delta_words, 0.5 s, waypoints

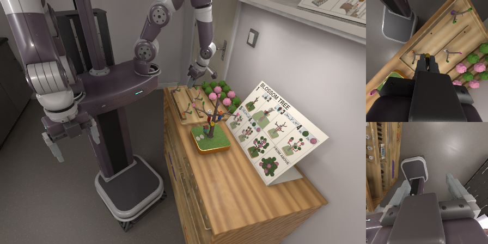R -282 432 374, 0 100 0, -71 0 -70, 94. L 76 511 924, -26 94 22, 62 -1 78, 12. Base. Camera 701, 4 65 76, 100 -6 0

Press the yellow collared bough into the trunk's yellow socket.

R right 0 tipaway 0 L left 2 up 39 near 144 cw 34 close 12
